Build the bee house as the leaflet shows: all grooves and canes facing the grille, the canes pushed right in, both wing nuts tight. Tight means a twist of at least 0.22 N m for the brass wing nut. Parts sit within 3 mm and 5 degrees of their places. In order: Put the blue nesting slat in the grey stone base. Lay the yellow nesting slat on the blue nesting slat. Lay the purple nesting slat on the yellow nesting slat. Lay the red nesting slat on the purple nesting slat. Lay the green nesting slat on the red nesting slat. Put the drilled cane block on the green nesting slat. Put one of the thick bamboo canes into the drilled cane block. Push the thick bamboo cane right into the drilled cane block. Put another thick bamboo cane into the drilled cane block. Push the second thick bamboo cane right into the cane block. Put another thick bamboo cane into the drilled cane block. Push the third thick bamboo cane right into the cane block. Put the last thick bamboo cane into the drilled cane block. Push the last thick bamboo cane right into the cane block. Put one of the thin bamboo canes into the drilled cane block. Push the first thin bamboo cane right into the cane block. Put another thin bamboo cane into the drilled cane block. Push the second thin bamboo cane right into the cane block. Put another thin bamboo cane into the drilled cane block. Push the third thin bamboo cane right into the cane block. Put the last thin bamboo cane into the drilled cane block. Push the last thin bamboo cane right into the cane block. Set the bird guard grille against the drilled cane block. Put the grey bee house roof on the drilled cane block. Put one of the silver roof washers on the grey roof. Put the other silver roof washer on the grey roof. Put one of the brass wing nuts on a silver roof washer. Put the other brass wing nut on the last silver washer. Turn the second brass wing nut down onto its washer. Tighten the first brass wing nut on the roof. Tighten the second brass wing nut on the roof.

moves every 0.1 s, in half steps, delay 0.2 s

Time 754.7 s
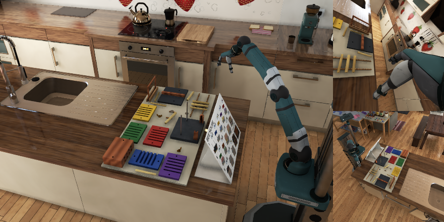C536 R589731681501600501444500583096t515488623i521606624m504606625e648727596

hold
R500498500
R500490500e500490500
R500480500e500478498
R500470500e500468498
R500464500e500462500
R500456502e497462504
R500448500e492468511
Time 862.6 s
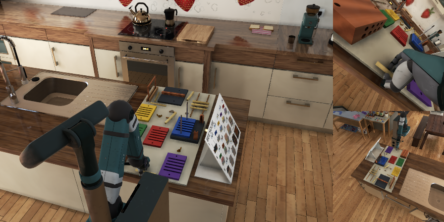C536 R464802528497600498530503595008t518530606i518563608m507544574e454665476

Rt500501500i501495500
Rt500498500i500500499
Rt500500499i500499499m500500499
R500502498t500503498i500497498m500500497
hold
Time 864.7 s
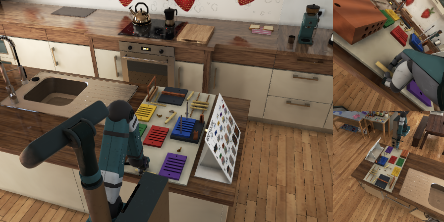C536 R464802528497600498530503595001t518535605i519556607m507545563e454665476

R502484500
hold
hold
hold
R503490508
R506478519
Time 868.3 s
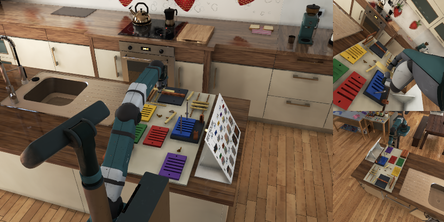C536 R490722601499600501531499595001t518535606i519556607m507545563e461676486

B455499511
B449499512
B443499511
B438499510
B434499512
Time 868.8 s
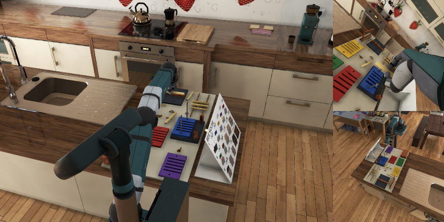C536 R503722595499600501528499596001t518535606i519556607m507545563e478676479

B431499512
B430499513
B429499513
B430499513
B431499512
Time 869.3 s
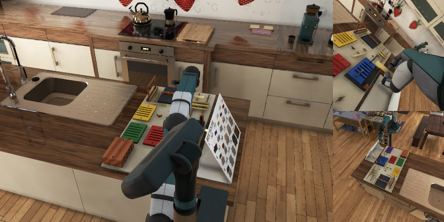C536 R530722584499600501524499597001t518535606i519556607m507545563e509676468

B434499512
B437499511
B443499510
B448500509
B455500508
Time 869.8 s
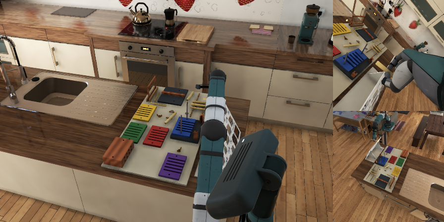C536 R557721575498600501519499598001t518535606i519556607m507545563e541676458

B462500508
B471500506
R498500500498500500500 B479500504
B487500503
hold
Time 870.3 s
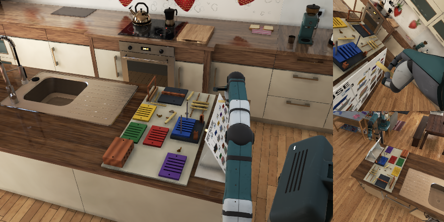C536 R574721569498600501516499599001t518535606i519556607m507545563e561676452

B497500504
B494500511
B489500520
B485500527
R498500500 B481499534
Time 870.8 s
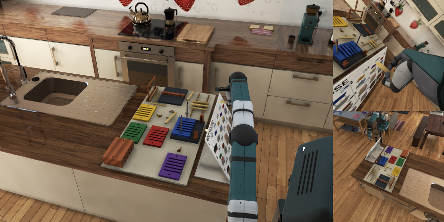C536 R574722569499600500514500599001t518535606i519556607m507545563e564677451

B477499541
R498500500 B473499547
B470498553
B467498559
R498500500 B463498563
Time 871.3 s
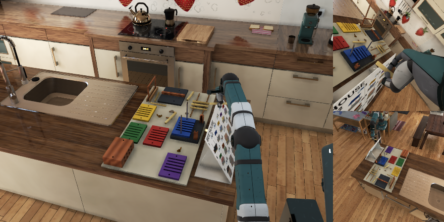C536 R560722566498600500501500600001t518535606i519556607m507545563e566677448

B460497568
R502498500 B458497573
B457497575
R498500500 B455497578
B453496581
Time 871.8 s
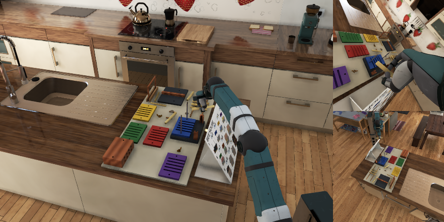C536 R538722557498600500479500598001t518535606i519556607m507545563e570677443

R500500500 B452496583
Rt499504499i501495498 B452496583
B452496583
B452496584
B452496583
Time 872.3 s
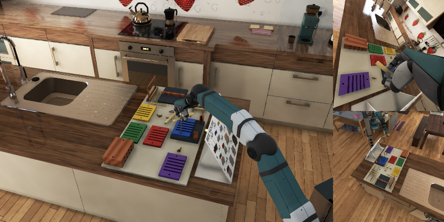C536 R510721535498600499448500585001t518535606i519556607m507545563e577677439

B453496581
B455496578
B457496575
B459496571
B461497566
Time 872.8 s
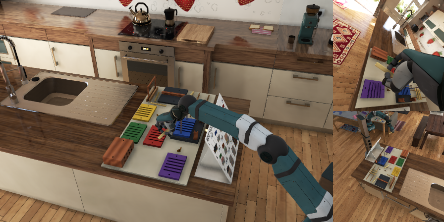C536 R493721511499600499426500567001t517535606i519556608m507545563e586677437

R500500500 B463497561
B466497557
B470498552
B474498545
R500500500 B477498539
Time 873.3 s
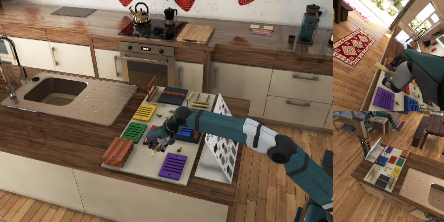C536 R484722483499600498410500544001t517535606i519556608m507545563e593677437

B481498532
R500500500 B485499524
B489499517
R500500502t502504498 B493499511
R500500502 B497499506
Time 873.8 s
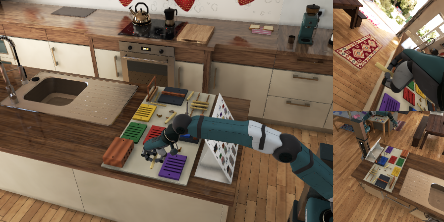C536 R483721469499600498405500531001t517535606i519556608m507545563e596677439

B498499503
B495499503
B490499502
B484499500
B480499497
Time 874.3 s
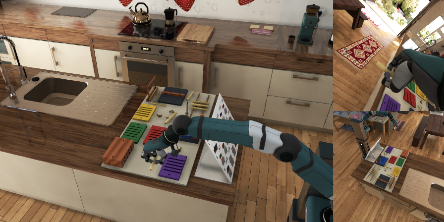C536 R483722467499600499404500529001t518534606i519556608m507545563e597677440

B476499495
B471499494
B467500493
B463500491
B459500492
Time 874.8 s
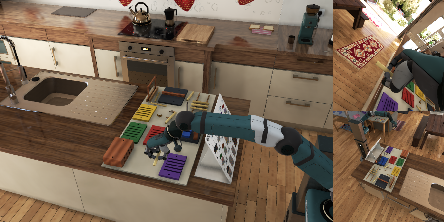C536 R486722474499600499404500527001t518534606i519556608m507545563e601677449

B455501493
B451501493
B448501495
B445501496
B442501496
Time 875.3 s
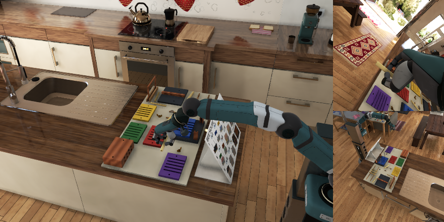C536 R493722496499600499404500527001t518534606i519556608m507545563e608677471

B438502498
B436502499
B434502501
B432501503
B429501504
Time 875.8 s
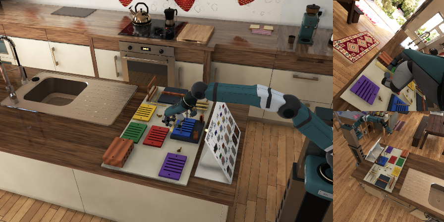C536 R503722524499600499404500527001t518534606i519556608m507545563e619677502

B428501504
B427501504
B425501506
B425501506
B424500506
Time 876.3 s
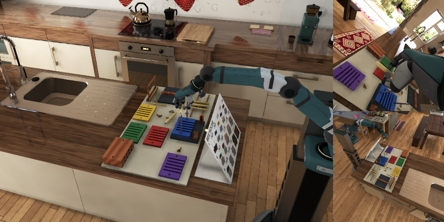C536 R516722562499600498404500526001t518534606i519556608m507545563e631677537

B424500506
B424500504
B424500503
B424500504
B425500504
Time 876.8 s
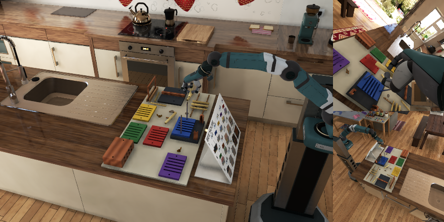C536 R529722598499600498403500525001t518534606i519556608m507545563e644677575

B427500503
B428500503
B430500503
B431500503
B434500503
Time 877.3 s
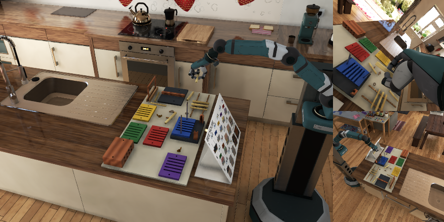C536 R541722634499600498403500524001t518534606i519556608m507545563e656677612

B436500503
B439500503
B442500503
B445500503
B447500502
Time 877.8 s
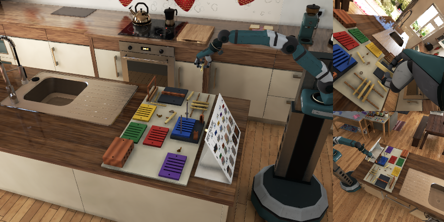C536 R551722666499600498403500523001t518534606i519556608m507545563e667677646

B451500502
B455500502
B459500502
B463500502
B467500501
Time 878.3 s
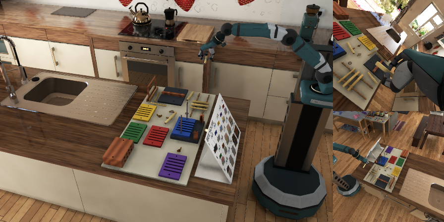C536 R559722691499600498402500522001t518534606i519556608m507545563e675677671

B471500501
B475500501
B480500501
B485500500
B489500500
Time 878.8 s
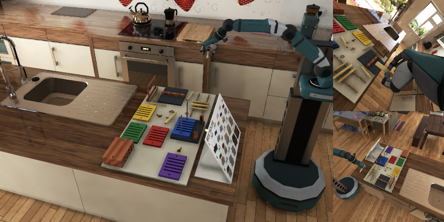C536 R563722706499600498402500522001t518534606i519556608m507545563e679677688

B493500499
B497500500
B498500503
B495500510
B490500518
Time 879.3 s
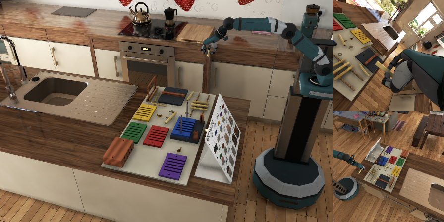C536 R565722711499600498402500521001t518534606i519556608m507545563e681677692

B486500526
R500500500 B483500533
R501500496 B479499540
B476499547
B473499552
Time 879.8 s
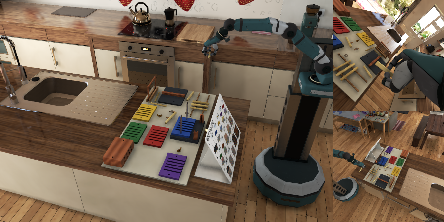C536 R565722703500600498401500514001t518534606i519556608m507545563e683677693

B470499557
R500500498 B467498563
B464498569
B462497572
R500500500 B460497576
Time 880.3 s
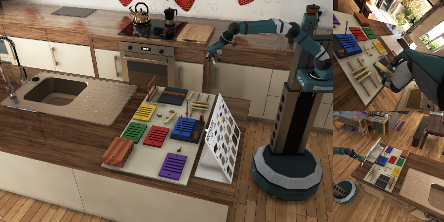C536 R570722681500600498400500494001t518534606i519556608m507545563e687677695

B459497578
B458497580
R500500498 B456496584
B455496585
B455496584
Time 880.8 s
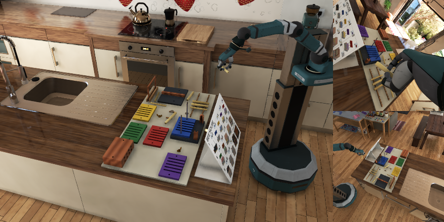C536 R582722656500600498405500469001t518534606i519556608m507545563e693677699

B455496583
B455496584
B455496583
B456496581
B457496579
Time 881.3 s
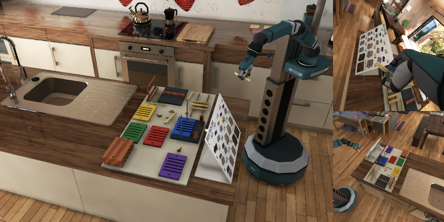C536 R609722627501600498421500438001t518534606i519556608m507545563e697677705

B459497575
R500500498 B461497572
B463497570
R500500500 B465497565
B468497559
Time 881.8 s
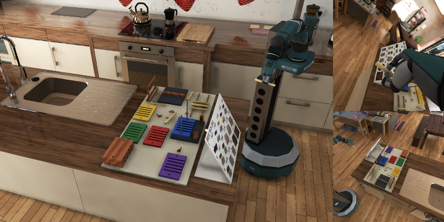C536 R635722613501600499441500420001t518534606i519556608m507545563e699677712

B471498554
B474498547
R500500498 B477498542
B480498537
R500500500 B483498530
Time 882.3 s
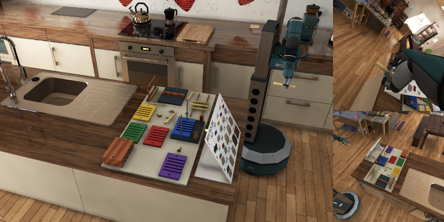C536 R661722606502600499462500407001t518534606i519556608m507545563e699677717

B487499524
B491499517
R500500500 B495499511
B497499505
B494499503
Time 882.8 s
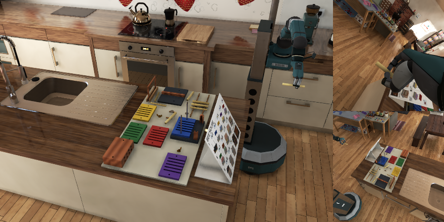C536 R672722605502600499472500404001t518534606i519556608m507545563e699677719

B485499503
B475499501
B465499496
B457500495
B449500495
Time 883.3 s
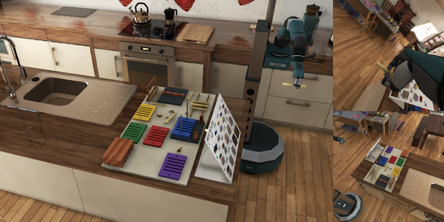C536 R671722606501600499475500403001t518534606i519556608m507545563e694677722

B443500496
B438500497
B434501497
B431501498
B431501500
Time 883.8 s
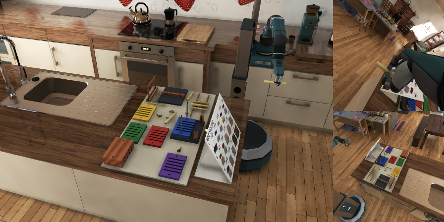C536 R646722615502600499476500403001t518534606i519556608m507545563e668677730

B431501501
B433501501
B436501502
B442501503
B448501503
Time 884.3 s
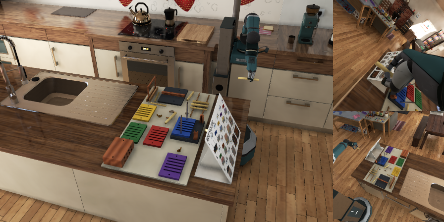C536 R615722625502600499476500403001t518534606i519556608m507545563e633677741

B455501503
B463501504
B472501504
B481501503
B491501502
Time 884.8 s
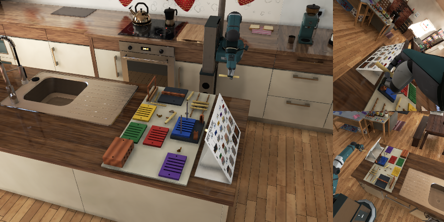C536 R589722633502600499477500403001t518534606i519556608m507545563e608677749

B491501494
B481501478
R492500501 B469502464
R485498504 B466502461
B474502472
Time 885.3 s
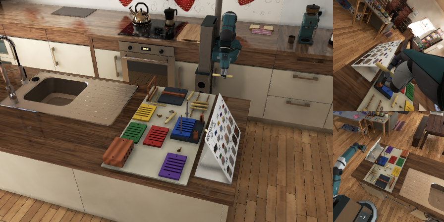C536 R576722636501600500474500403001t518534606i519556608m507545563e598677752

hold
R513500496
hold
hold
hold
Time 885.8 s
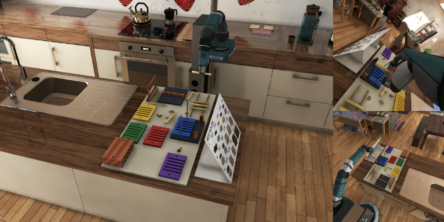C536 R550721643502600499467500406001t518534606i519556608m507545563e583677755

hold
hold
hold
R498512502 B500500500
R500530502
